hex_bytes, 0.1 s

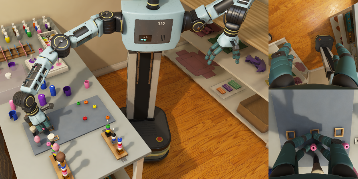R -395 1048 847, 22 97 12, 48 0 -88, 2, tips 18 -11 129, 19 7 128, -19 16 131, -19 -16 131. L 427 715 995, 0 100 0, -99 0 -10, 112, tips 19 66 131, 19 -66 131, -19 -66 131, -19 66 131. Base. Camera 1076, 2 68 74, 100 -4 0

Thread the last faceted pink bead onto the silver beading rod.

84F83A79C82D7FF752FE38008008008008008008008008008008008008038087FF800800800000800800800800800800800800800800800800800800800
